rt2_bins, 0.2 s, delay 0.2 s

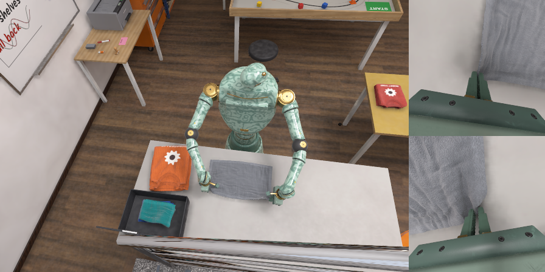R 583 -198 15, -2 6 -100, 100 -1 -2, 9. L 609 228 60, -1 -33 -94, -100 0 1, 3. Base. Camera 1208 56 1766, -51 -18 -85, -19 98 -9

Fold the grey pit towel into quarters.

0 127 128 132 129 127 128 235 126 128 130 128 128 128 254 128 128 128
